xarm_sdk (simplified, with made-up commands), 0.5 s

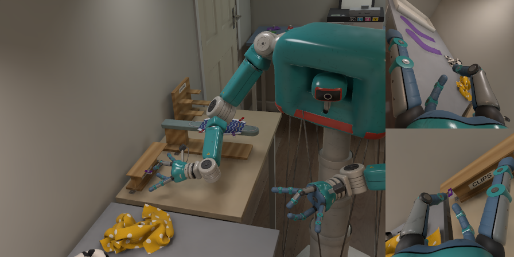R 515 -447 103, 42 -89 -16, -21 8 -97, 18, tips 0 -16 123, 95 0 109, 0 15 123, -95 0 110. L 535 159 245, 94 -34 -9, 8 -4 100, 18, tips 0 16 123, 95 0 110, 0 -16 123, -96 0 109. Base. Camera 1278 649 988, -58 -66 -48, -71 70 -10
right.set_servo_cartesian([515.4, -446.7, 103.0, -99.4, -9.2, -153.2])
right.set_gripper_position(122)
right.move_thumb(0.0, -16.0, 123.1)
right.move_index(95.5, 0.0, 109.3)
right.move_middle(0.0, 15.4, 122.9)
right.move_ring(-95.1, 0.0, 109.6)
left.set_servo_cartesian([535.3, 159.1, 245.2, 95.2, -0.6, 70.0])
left.set_gripper_position(123)
left.move_thumb(0.0, 16.1, 122.9)
left.move_index(94.5, 0.0, 110.1)
left.move_middle(0.0, -15.6, 123.1)
left.move_ring(-96.1, 0.0, 108.5)
base.move(0.0, 0.0, 0.0)

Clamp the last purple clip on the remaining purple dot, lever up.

right.set_servo_cartesian([524.3, -467.4, 92.8, -99.5, -9.2, -153.2])
right.move_thumb(0.0, -16.4, 123.7)
right.move_index(96.7, 0.0, 108.6)
right.move_middle(0.0, 15.7, 123.0)
right.move_ring(-97.1, 0.0, 108.4)
left.set_servo_cartesian([535.2, 159.0, 245.3, 95.2, -0.6, 70.0])
left.set_gripper_position(124)
left.move_index(96.7, 0.0, 107.9)
left.move_middle(0.0, -15.9, 122.7)
left.move_ring(-96.2, 0.0, 108.4)
